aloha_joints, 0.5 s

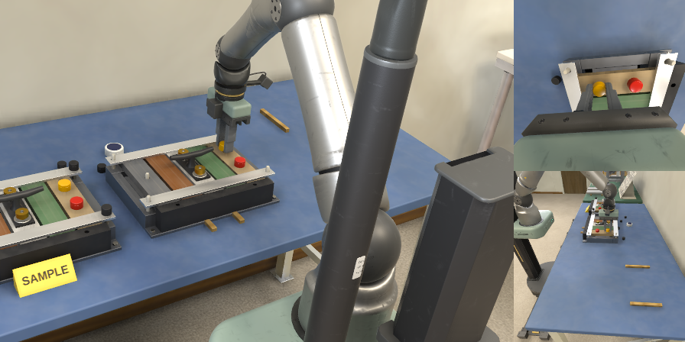R joints 7 39 -6 91 5 51 75, 596 -113 853, -1 0 -100, -100 0 1, 23. Torso joints 452. Base. Camera -492 622 1592, 68 -52 -52, -55 -83 11
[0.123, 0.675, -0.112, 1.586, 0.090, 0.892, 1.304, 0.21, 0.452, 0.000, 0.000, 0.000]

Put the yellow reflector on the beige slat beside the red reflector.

[0.124, 0.683, -0.111, 1.591, 0.092, 0.877, 1.302, 0.35, 0.452, 0.000, 0.000, 0.000]
